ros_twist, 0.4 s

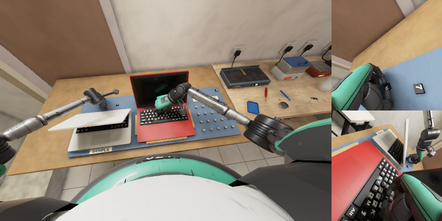R 426 -28 885, 13 -1 -99, -1 100 -1, 5, tips 18 32 107, 18 60 108, 6 44 64, -10 42 57, -22 41 52. L 532 335 861, -4 12 -99, -92 -39 -1, 7, tips 17 -31 106, 18 -63 107, 6 -43 73, -10 -40 65, -21 -39 58. Base. Head -7 58. Camera 71 -8 1465, 53 -6 -85, -11 -99 0

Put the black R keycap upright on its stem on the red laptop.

right_twist: {linear: {x: 0.000, y: 0.000, z: 0.000}, angular: {x: 0.00, y: 0.00, z: 0.00}}
right_gripper: {position: 0.004}
right_thumb: {thumb_x: -0.001, thumb_y: -0.006, thumb_z: 0.004}
right_index: {index_x: -0.003, index_y: 0.009, index_z: 0.004}
right_middle: {middle_x: 0.000, middle_y: 0.000, middle_z: 0.000}
right_ring: {ring_x: 0.000, ring_y: 0.000, ring_z: 0.000}
right_little: {little_x: 0.000, little_y: 0.000, little_z: 0.000}
left_twist: {linear: {x: 0.000, y: 0.000, z: 0.000}, angular: {x: 0.00, y: 0.00, z: 0.00}}
left_gripper: {position: 0.001}
left_thumb: {thumb_x: 0.000, thumb_y: -0.005, thumb_z: 0.003}
left_index: {index_x: 0.001, index_y: 0.006, index_z: 0.004}
left_middle: {middle_x: 0.001, middle_y: 0.000, middle_z: 0.008}
left_ring: {ring_x: 0.000, ring_y: 0.000, ring_z: 0.008}
left_little: {little_x: -0.001, little_y: -0.001, little_z: 0.007}
cmd_vel: {linear: {x: 0.000, y: 0.000}, angular: {z: 0.000}}
head: {pan: 0.00, tilt: 0.00}
